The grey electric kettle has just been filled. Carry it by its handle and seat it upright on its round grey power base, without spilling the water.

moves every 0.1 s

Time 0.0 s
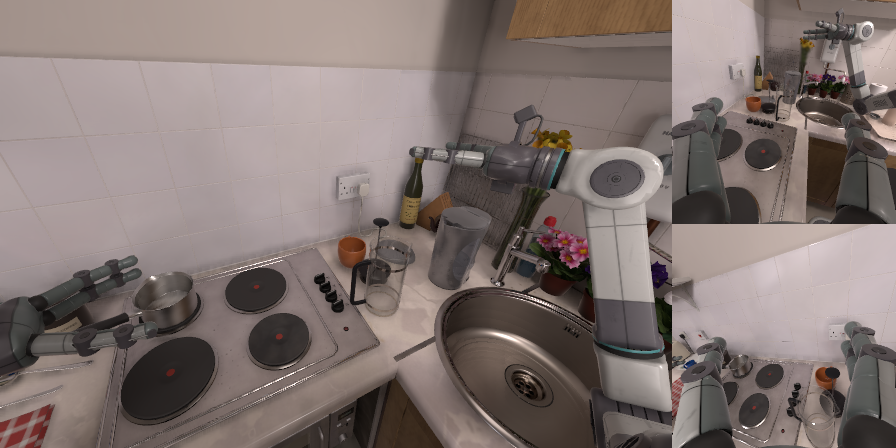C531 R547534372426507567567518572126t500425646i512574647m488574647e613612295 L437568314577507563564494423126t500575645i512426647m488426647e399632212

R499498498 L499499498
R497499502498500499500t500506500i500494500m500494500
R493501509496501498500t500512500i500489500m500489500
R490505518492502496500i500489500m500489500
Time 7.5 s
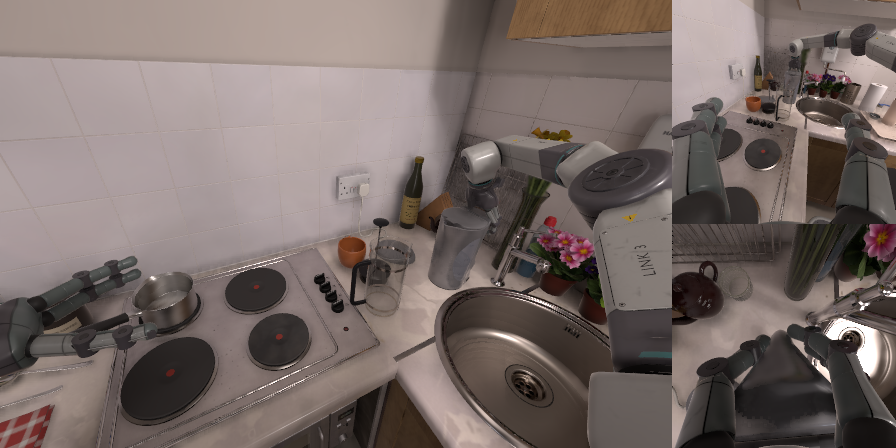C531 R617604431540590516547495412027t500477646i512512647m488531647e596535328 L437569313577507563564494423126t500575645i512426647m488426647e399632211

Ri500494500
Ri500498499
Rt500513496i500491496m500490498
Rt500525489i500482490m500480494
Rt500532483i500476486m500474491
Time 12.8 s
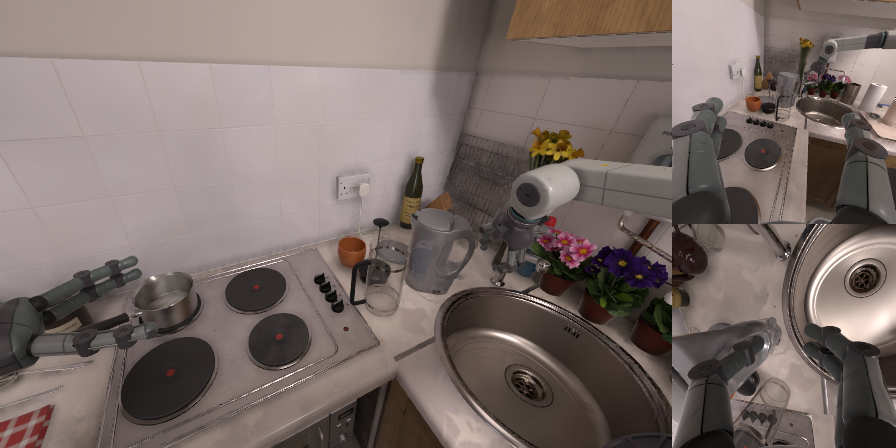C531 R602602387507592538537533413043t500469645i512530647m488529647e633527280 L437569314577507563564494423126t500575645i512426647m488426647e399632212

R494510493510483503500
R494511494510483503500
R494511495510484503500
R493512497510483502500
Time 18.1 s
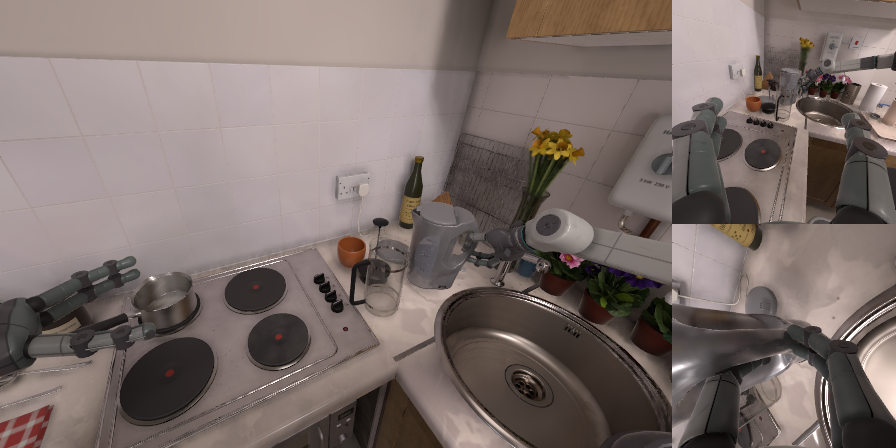C531 R598612404468571563571562466009t500488644i512511647m488517647e639548278 L436568313577507563564494423126t500575645i512426647m488426647e398632211

R499467497
R499475497
R499482498t500527484m500469485e501507499
R499488498e501508500
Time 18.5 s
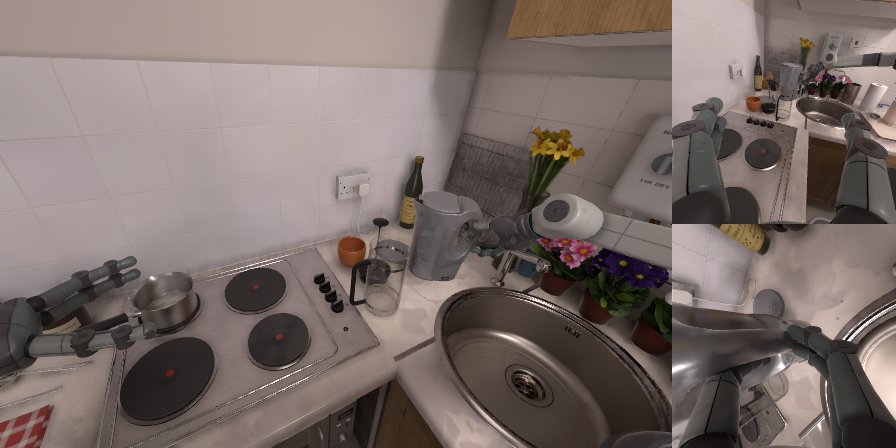C531 R598604404468571563571562466008t500488644i512511647m488517647e639547276 L436568313577507563564494423126t500575645i512426647m488426647e398632211

hold
R498493497502500505500
R498494497502500506500
hold
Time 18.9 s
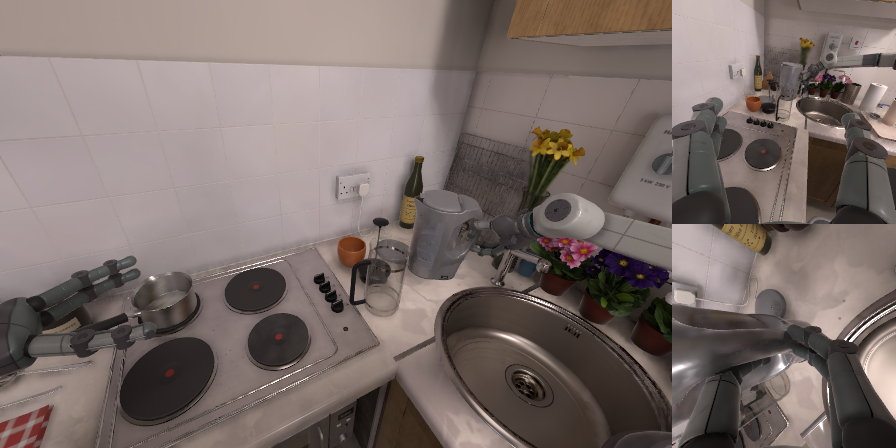C531 R598603404466570563570563467008t500488644i512511647m488517647e639548276 L436568313577507563564494423126t500575645i512426647m488426647e398631211

R499494497502500505500
R499494497
hold
R499493498
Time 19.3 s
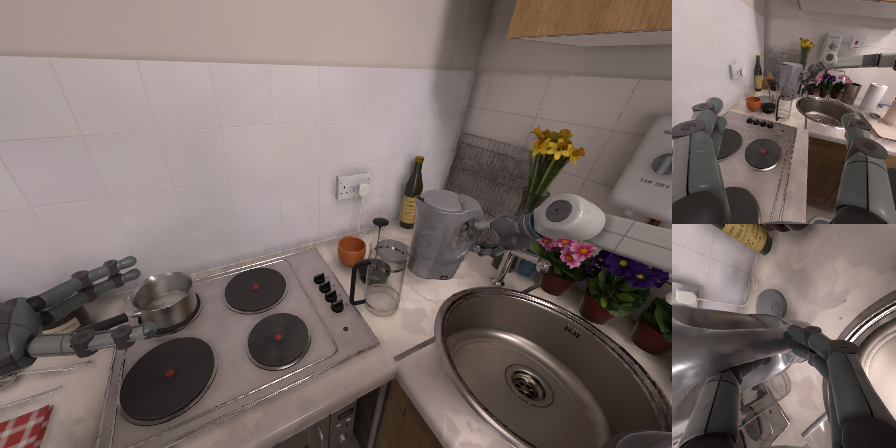C531 R598603404466570563569564467008t500488644i512511647m488517647e639548275 L436568313577507563564494423126t500575645i512426647m488426647e398631211

R498493503
R496494510501501504500
R493494518501503504500
R490494525501505503500
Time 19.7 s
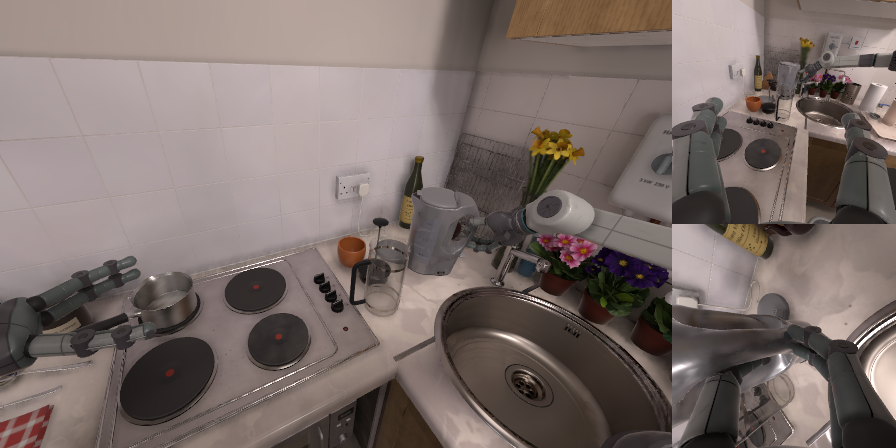C531 R597603408467570563569564466009t500488644i512511647m488517647e638549280 L436568313577507563564494423126t500575645i512426647m488426647e398632211

R485493530501508503500
R480493533501511503500
R474493532501513503500
R471493531501515503500t500526485i500475487
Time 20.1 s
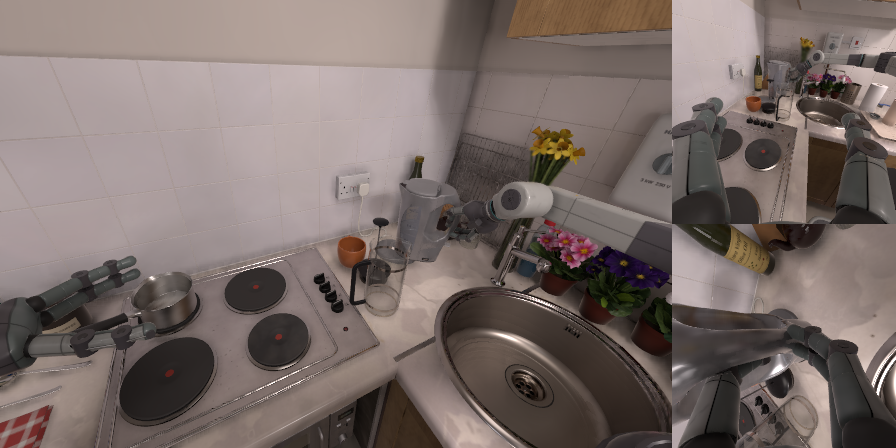C531 R589603424479571567563562454008t500488644i512511647m488517647e633554293 L436568313577507563564494423126t500575645i512426647m488426647e398631211

R471494526502516504500
R474494521503515504500
R478495514503513503500
R482495510503511503500
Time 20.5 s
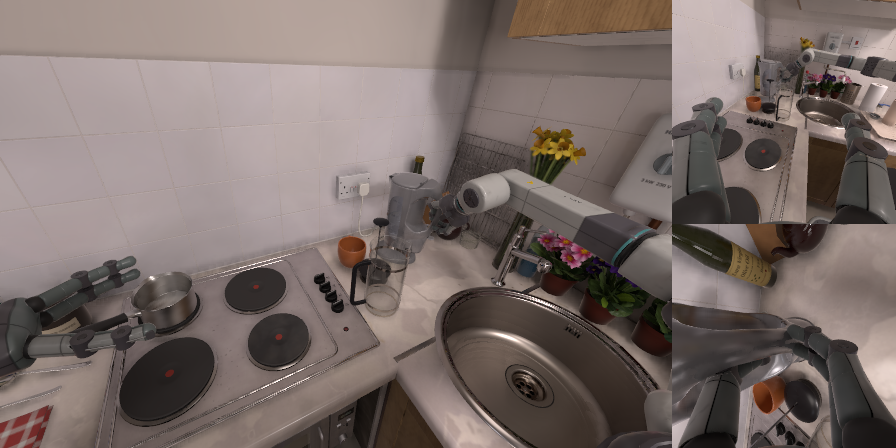C531 R580604432492572569553562442009t500488644i512511647m488517647e626562306 L436568313577507563564494423126t500575645i512426647m488426647e399631210

R486496506503509503500
R489496503503507503500
R492495500503504503500
R494495499503502503500
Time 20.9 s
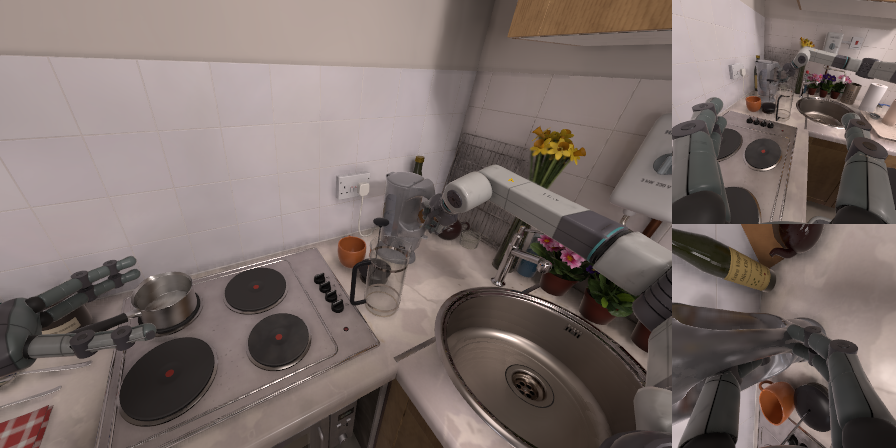C531 R576605435498572570547562437009t500488644i512511647m488517647e623565310 L437568313577507563564494423126t500575645i512426647m488426647e399631210

hold
hold
R499494497504500503500
hold
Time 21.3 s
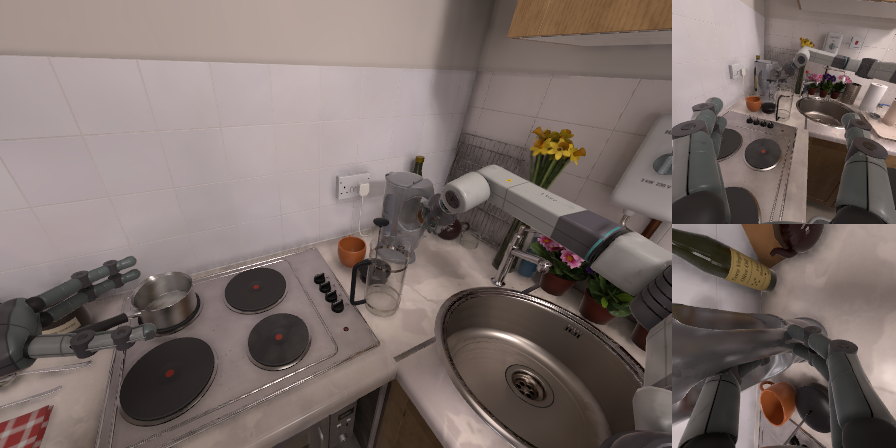C531 R576605435498571570547562438009t500488644i512511647m488517647e622565311 L437568313577507563564494423126t500575645i512426647m488426647e399631210

R499494497504500502500
hold
hold
R499494497
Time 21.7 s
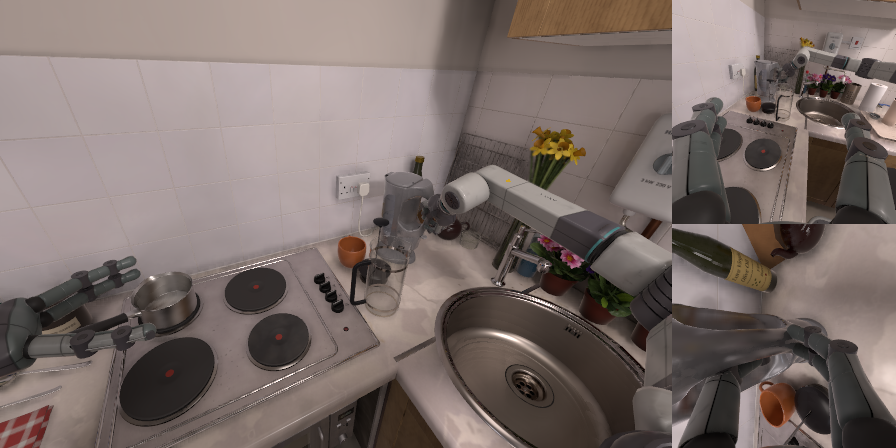C531 R576605435499571570548562438009t500488644i512511647m488517647e622565311 L437568313577507563564494423126t500575645i512426647m488426647e399631210

R499496497
R500498497504500502500
R500500497
R500500497
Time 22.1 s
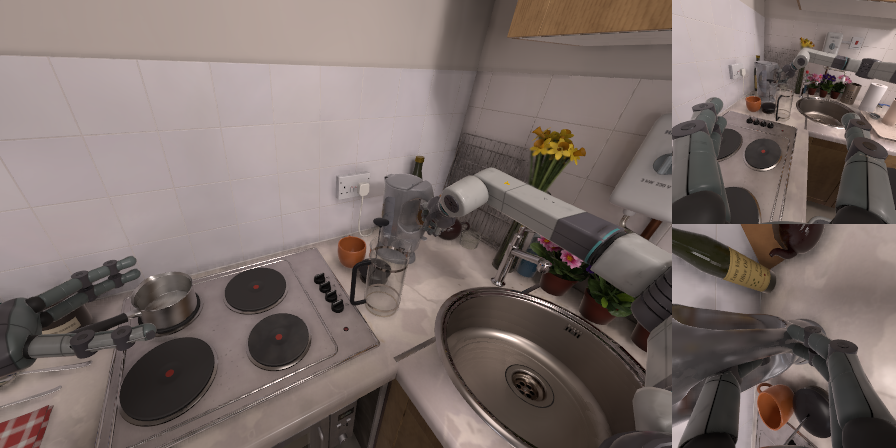C531 R576607435499570571548562438009t500488644i512511647m488517647e622565311 L437568313577507563564494423126t500575645i512426647m488426647e399631210

R499499497
R499499497
R499499497
R499499497
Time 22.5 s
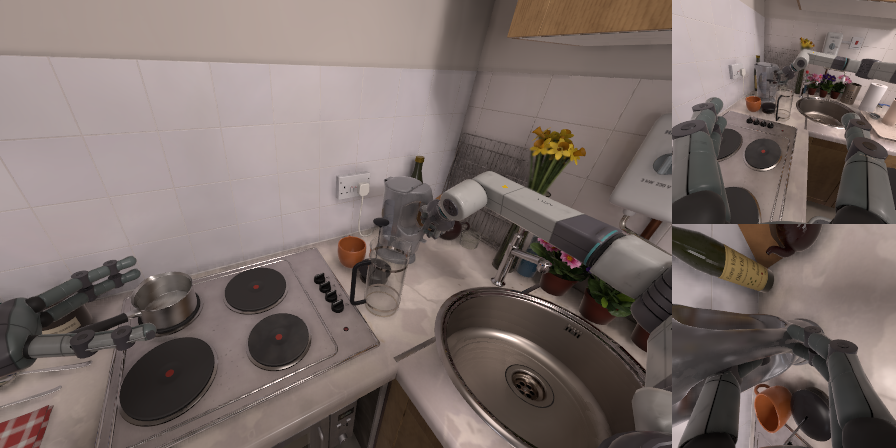C531 R576610435499570571548562438009t500488644i512511647m488517647e622566311 L437568313577507563564494423126t500575645i512426647m488426647e399631210

R499499497
R499499497
R499499497
R499499497
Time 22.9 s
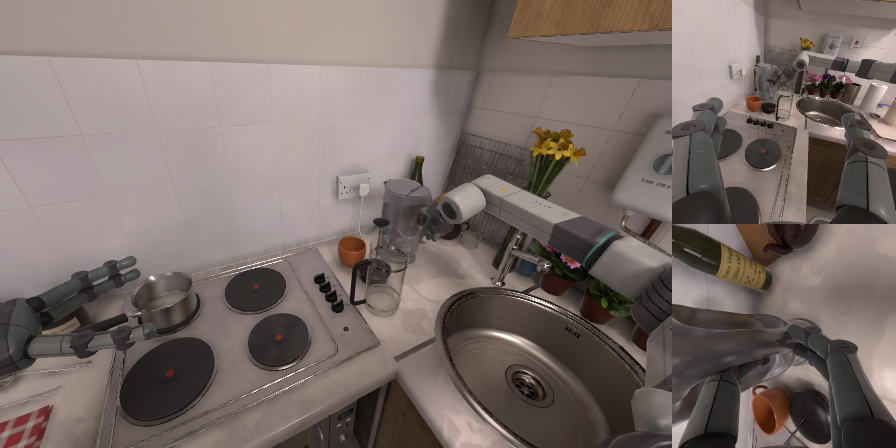C531 R576612435499570571548563438009t500488644i512511647m488517647e622566311 L437568313577507563564494423126t500575645i512426647m488426647e399631210

R499499497
R500499497
R500499497
R499499497
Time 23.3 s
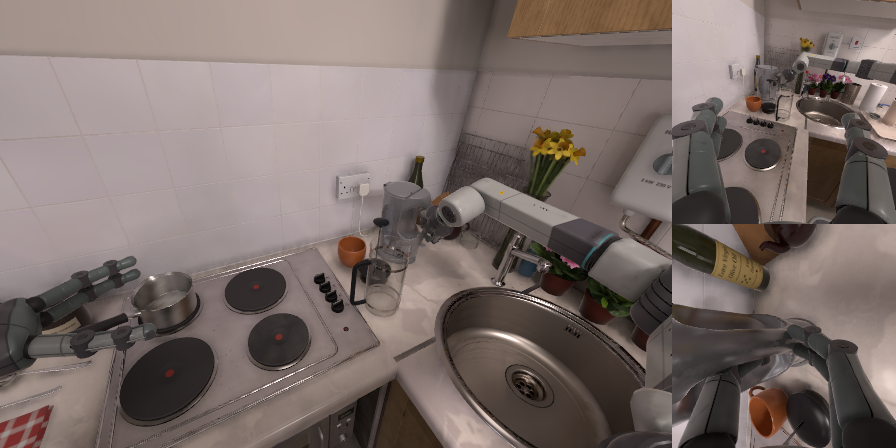C531 R576614435499571571548562438009t500488644i512511647m488517647e622566311 L437568313577507563564494423126t500575645i512426647m488426647e399631210

R499499498
R499500498
R499500497t500525486i500475486m500468484
R499500496
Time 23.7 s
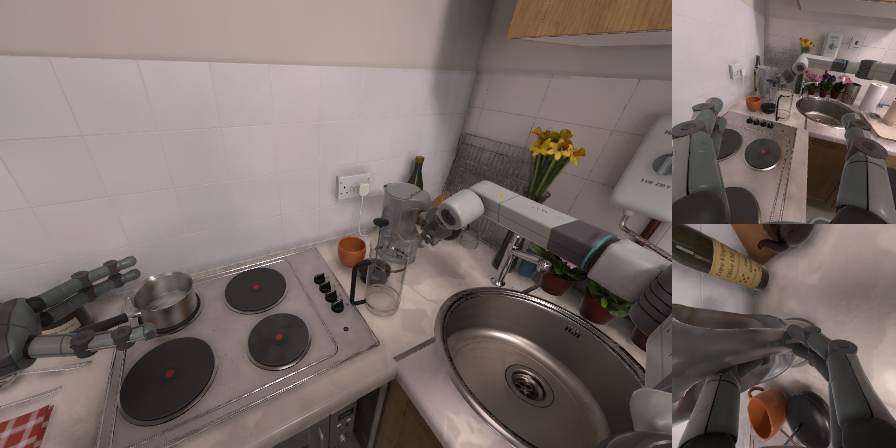C531 R576615435499570571548563439008t500488644i512511647m488516646e622567311 L437568313577507563564494423126t500575645i512426647m488426647e399632211

R499494497
hold
hold
hold
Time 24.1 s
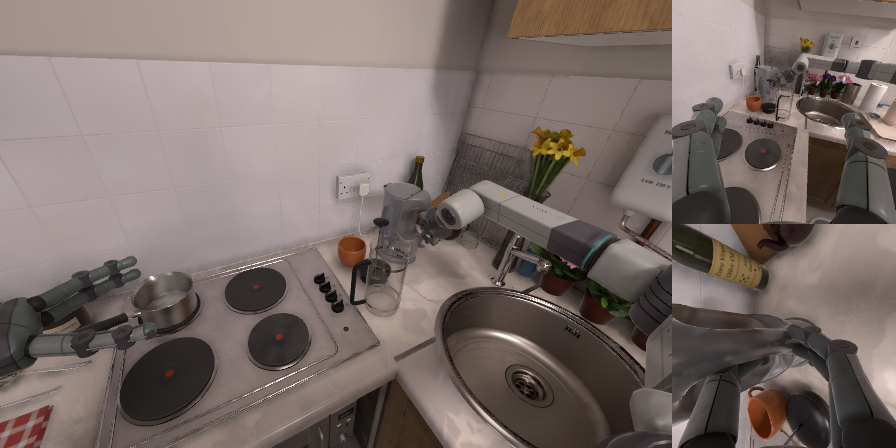C531 R576615435499570571548563439008t500488645i512511647m488516646e622567311 L437569313577507563564494423126t500575645i512426647m488426647e399631211

hold
hold
R499498499498500498500t500517492i500483492m500479491
R499499499497500496500t500504498i500496498m500495498
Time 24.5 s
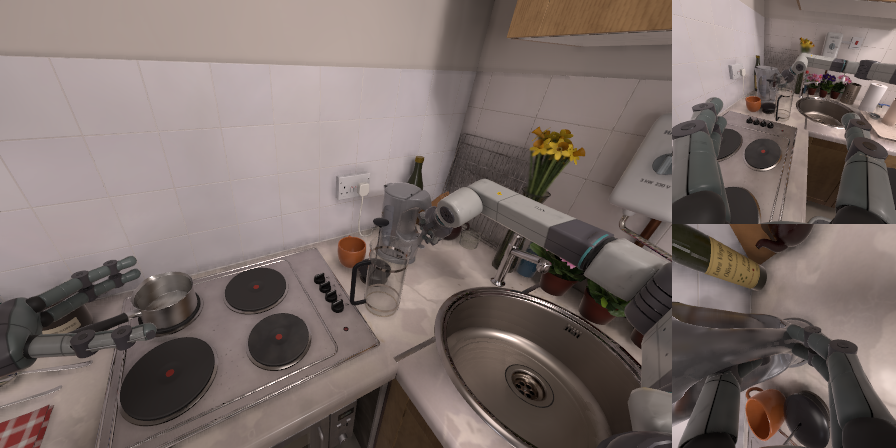C531 R576615435500572570549561437008t500488645i512511647m488516646e621567312 L437568313577507563564494423126t500575645i512426647m488426647e399632211

Rt500499500i500501500m500501500
R500499497501500500500t500498500i500501500m500502500
Rt500498500i500501500m500503500
Rt500498499i500502499m500503500
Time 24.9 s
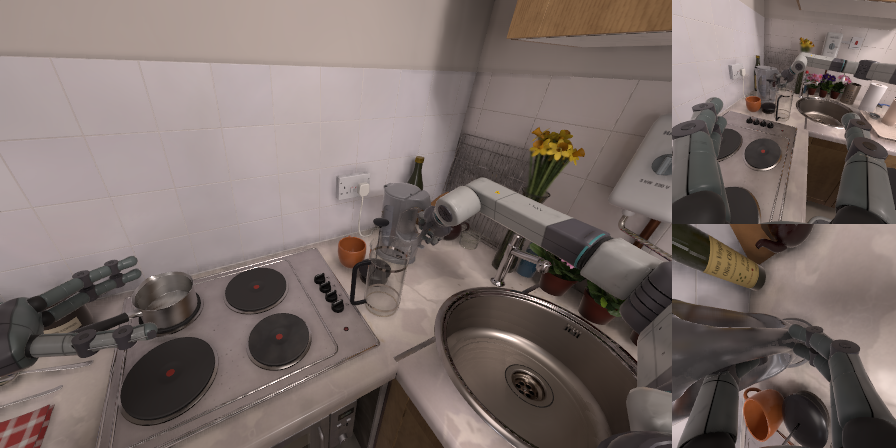C531 R576615436501573569550559437014t500485645i512513647m488518646e621568313 L437569313577507563564494423126t500575645i512426647m488426647e399632211

Rt500493500i500509499m500507500
R499499498t500485500i500516499m500512500
R497498495t500485500i500514500
R494497492t500491500m500505500
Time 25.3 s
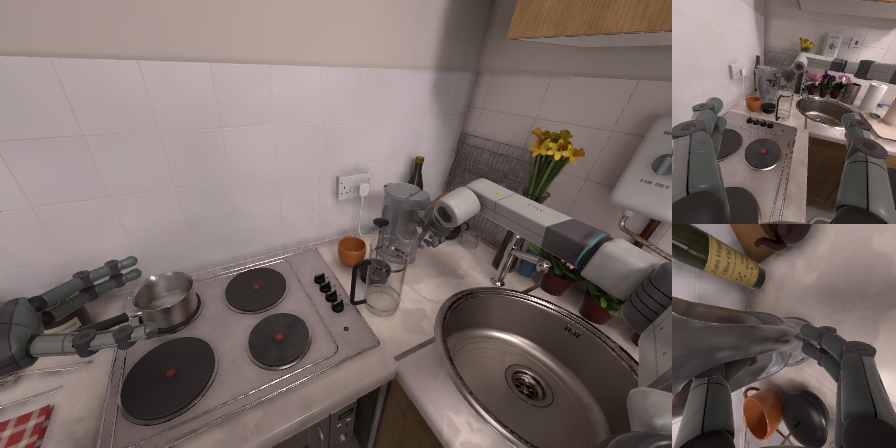C531 R575615435501572569550559437039t500471645i512527646m488529646e621568313 L437569313577507563564494423126t500575645i512426647m488426647e399632211

R491495489
R490493487
R490490485
R491488484t500497500i500504500m500504500
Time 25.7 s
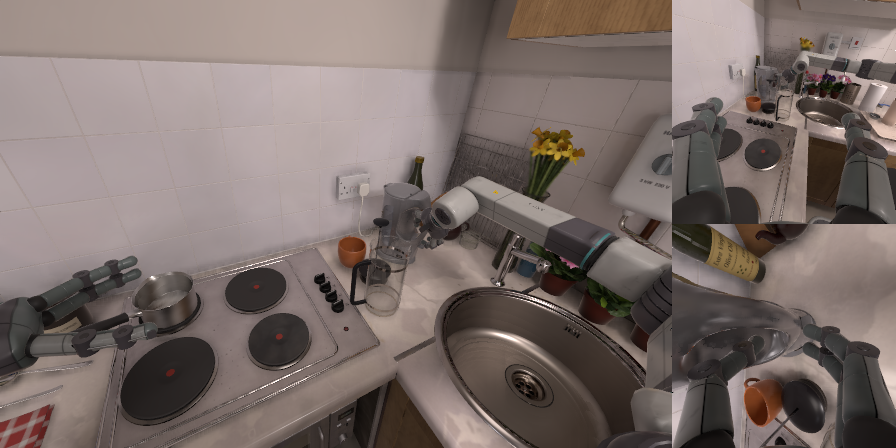C531 R571613430501572569550559437041t500470645i512529646m488528646e623566311 L437568313577507563564494423126t500575645i512426647m488426647e399632211

R495485484t500491500i500510500m500510500
R500481485t500486500i500515500m500515500
R507477488t500482500i500518500m500518500
R513476492i500514500m500514500
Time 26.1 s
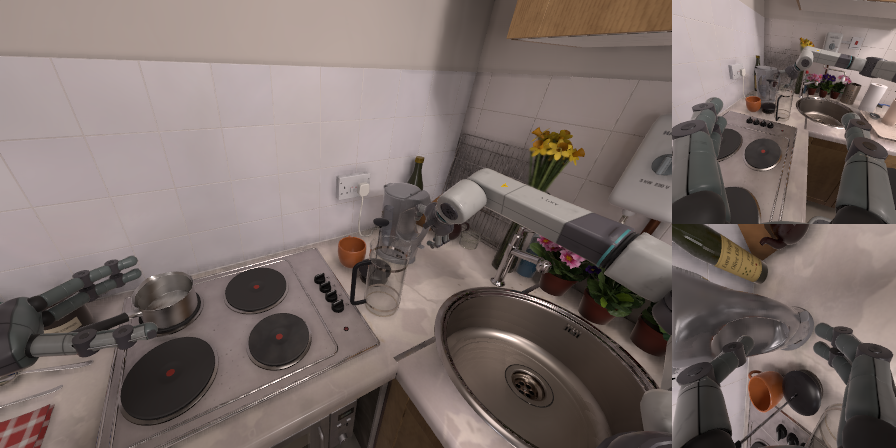C531 R572606425502572569550559437072t500455645i512544647m488544647e626563308 L437568313577507563564494423126t500575645i512426647m488426647e399632211

R513480496t500491500
R510486499
R504493500
R502495500
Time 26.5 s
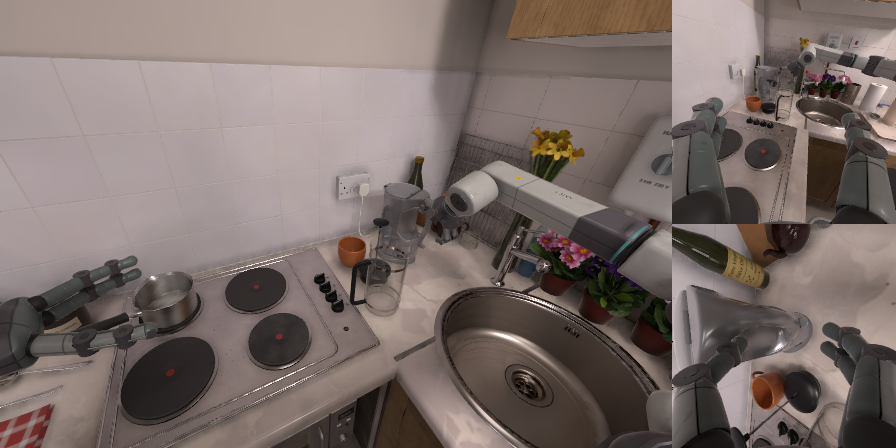C531 R576602425501573569550559437082t500451645i512550646m488550646e627562306 L437568313577507563564494423126t500575645i512426647m488426647e399632212

hold
Rt500497501
R501496498
R504493492t500496500
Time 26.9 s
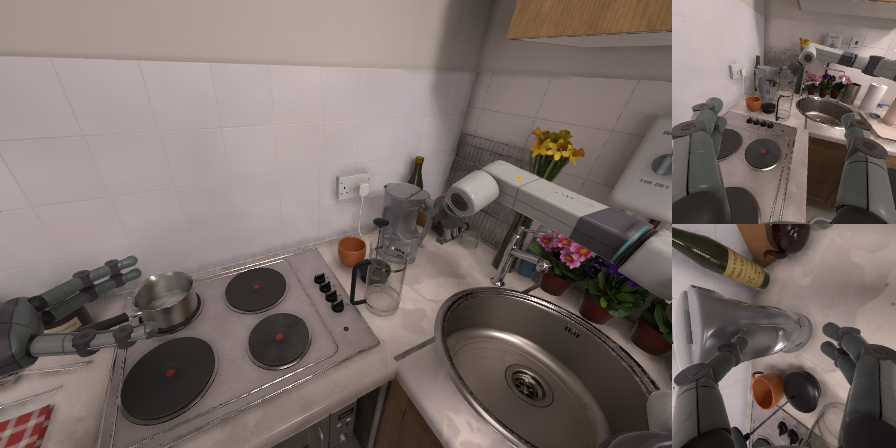C531 R576601424501573569550559437082t500451646i512550646m488550646e627561306 L437568313577507563564494423126t500575645i512426647m488426647e399632211

R508489484t500496500
R513485474
R516482467t500501500
R516481467
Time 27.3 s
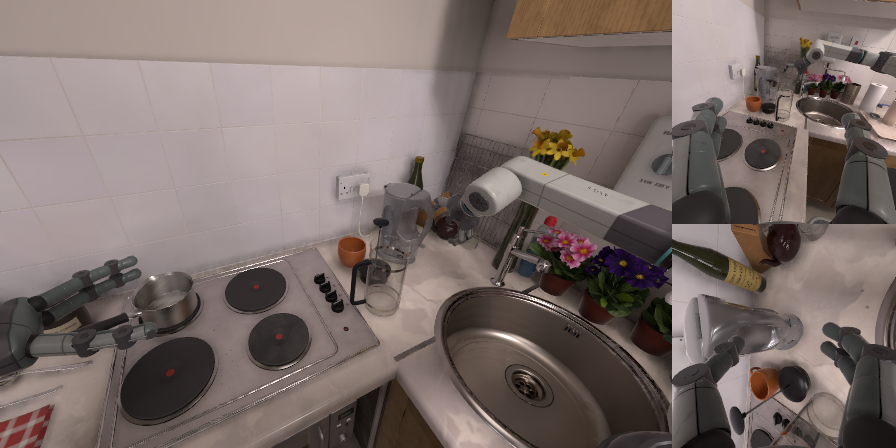C531 R582596414502572569550559437085t500448646i512550646m488550646e632555297 L437568313577507563564494423126t500575645i512426647m488426647e399632211

R514483471
R510488479
R507492486
R503495492
